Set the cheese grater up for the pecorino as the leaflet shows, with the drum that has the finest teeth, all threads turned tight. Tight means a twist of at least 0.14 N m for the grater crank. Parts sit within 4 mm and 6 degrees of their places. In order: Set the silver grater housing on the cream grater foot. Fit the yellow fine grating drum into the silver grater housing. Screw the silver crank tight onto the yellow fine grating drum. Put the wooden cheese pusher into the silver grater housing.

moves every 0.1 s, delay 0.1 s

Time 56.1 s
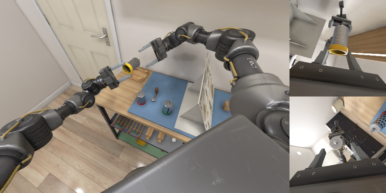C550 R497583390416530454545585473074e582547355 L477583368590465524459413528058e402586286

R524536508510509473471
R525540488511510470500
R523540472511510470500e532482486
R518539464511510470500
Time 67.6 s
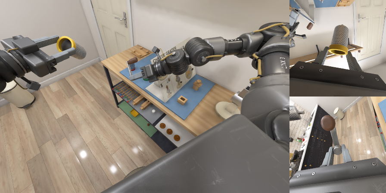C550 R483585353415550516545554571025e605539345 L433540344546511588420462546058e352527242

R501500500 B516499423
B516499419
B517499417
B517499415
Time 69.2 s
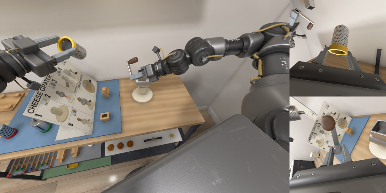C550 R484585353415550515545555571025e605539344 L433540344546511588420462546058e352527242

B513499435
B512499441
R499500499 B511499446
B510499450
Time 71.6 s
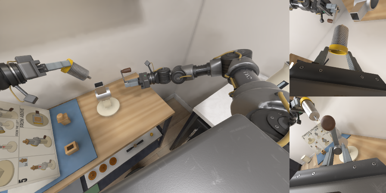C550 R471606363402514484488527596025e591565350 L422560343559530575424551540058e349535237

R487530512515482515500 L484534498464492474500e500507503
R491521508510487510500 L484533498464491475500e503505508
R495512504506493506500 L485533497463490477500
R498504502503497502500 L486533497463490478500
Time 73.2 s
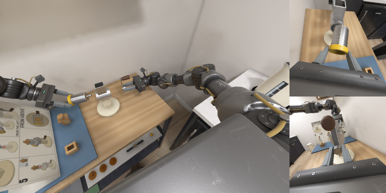C550 R465620368409500459459500591025e569582351 L402615340573566520529496404058e362550263

L499512498487493499500
L499504499495497500500
L500501499
hold
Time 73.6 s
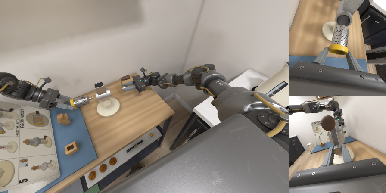C550 R465620368409500459459500591025e569582351 L401621339572568513540474412058e367552269

hold
L500499500500500499500
hold
hold
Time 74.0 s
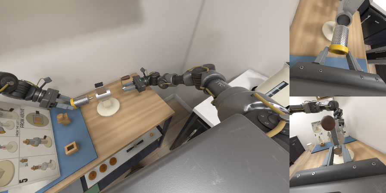C550 R465620368409500459459500591025e569582351 L401621340572568513540474412058e367552269

hold
L500500500
R501499500
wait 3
R496499498 L509499503e500498500
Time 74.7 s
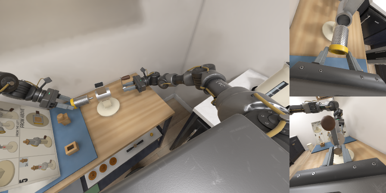C550 R465619369409500459459500591025e569582351 L401621340572568513540474412058e367552270

R492499496 L519498507
R490499494 L525498510
R490500495500501500500 L525498511
R490500496 L524500510
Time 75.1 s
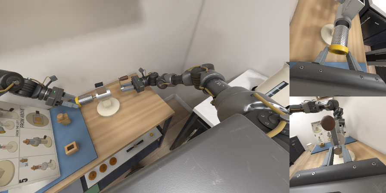C550 R462619367409500459459500591025e568582351 L408621342572568513540474412058e368552271

R489500495500501500500 L525499511
R489499495500501500500 L525500511
R490499495 L526499511
R494500497 L525500511
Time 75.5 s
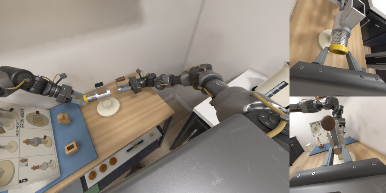C550 R458619365408500461461500592025e566582352 L418621347572568513540474412058e372553274

L524499511
L520499509
L515499506
L508500503
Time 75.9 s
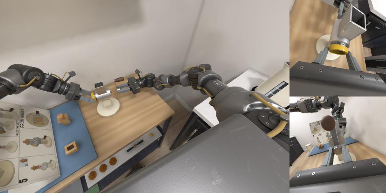C550 R457619365408500461461500592025e565582352 L426620351572568512540474412058e376555278

L503500501
hold
hold
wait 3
L501499500
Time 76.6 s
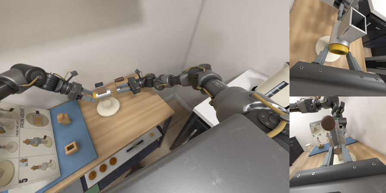C550 R457619365408500461461500592025e565582352 L428621351572568513540474412058e377555279

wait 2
R497499498500501500500
R493499497
R491500496500501500500
R491500496500501500500 L501499500
R492500496
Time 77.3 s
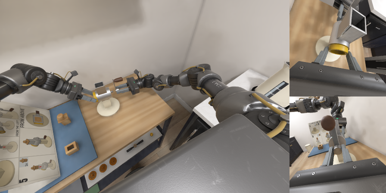C550 R455619364408500462462500592025e564582352 L428621351572568513540474412058e377555279

R492500496
R492499496
R493499496
R493499496
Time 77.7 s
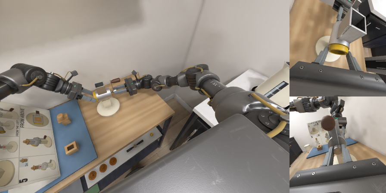C550 R451619363407500462462500593025e562583352 L428621351572568513540474412058e377555279

R493500496
hold
hold
hold
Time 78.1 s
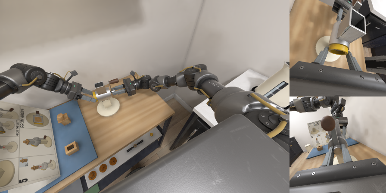C550 R449619361408500461461500592025e560583352 L428620351572568512540474412058e377555279

R497500499480501491500
R497500499458501482500
R497500499445502476500
R498500499444502476500
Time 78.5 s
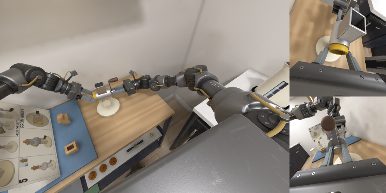C550 R449619361408500461462527589025e561584351 L427620351572568513540474412058e377555279

R498500499443502476500
R498500500444501476500
R498500499443501476500
R498500499443500476500e501507497
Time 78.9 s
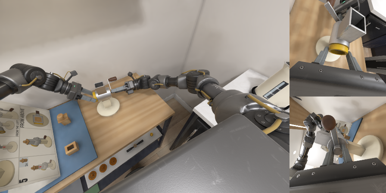C550 R449619361408500462482589543025e563588349 L428620351572568513540474412058e377555279

R498500499443500476500
R498499499443500476500
R498499499443500476500
R499499499443500476500
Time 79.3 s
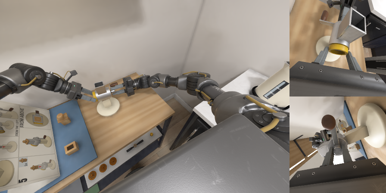C550 R449619362408501462513594469025e563590348 L428620351572568513540474412058e377555279

R499499499443500477500
R498499499442501477500
R498499499443501477500
R498499500442501477500
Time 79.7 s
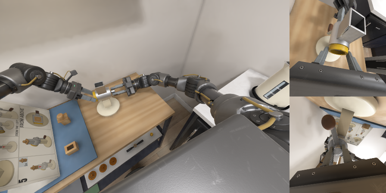C550 R449619361408501461536540416025e562594346 L428620351572568513540474412058e377554279

R498499500443501477500
R498499500443502477500
R498499500444502477500
R498499500443502476500
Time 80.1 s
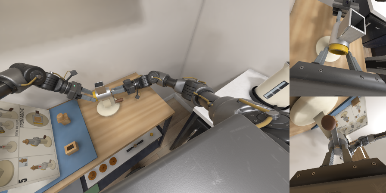C550 R449619361408500461536459416025e560598344 L428620351572568513540475412058e377555279

R498499500443501476500
R498499500442501476500
R498500500443501476500e491507495
R499500500443500477500
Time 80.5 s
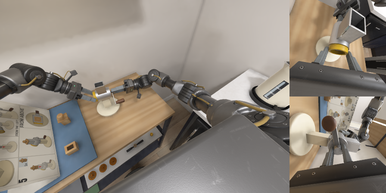C550 R449619361408500462512405470025e556603341 L428620351572568513540474412058e377555279

R499499500443500477500
R499499500443501477500
R499499500443501477500
R499499499446501479500
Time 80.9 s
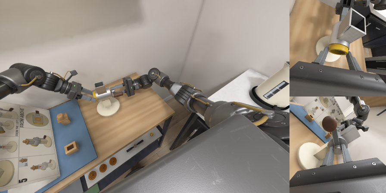C550 R449619361407501462481412544025e552605339 L428620351572568513540475412058e377555279

R499499500463501486500
R499499500483501494500
hold
hold
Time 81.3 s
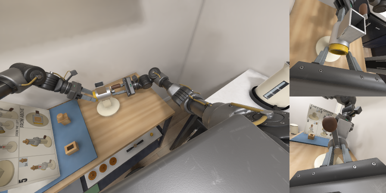C550 R449619361408501462467449580025e549606338 L428620351572568513540474412058e377555279

L502501499500500500514
hold
hold
hold
